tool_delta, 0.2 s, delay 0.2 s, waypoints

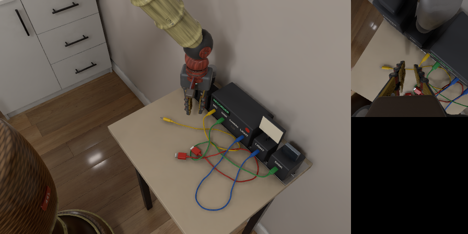R 59 747 640, 2 100 4, 97 -1 -23, 26. Camera 828, -1 78 63, 100 1 0

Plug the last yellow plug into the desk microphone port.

R492462499504501429500
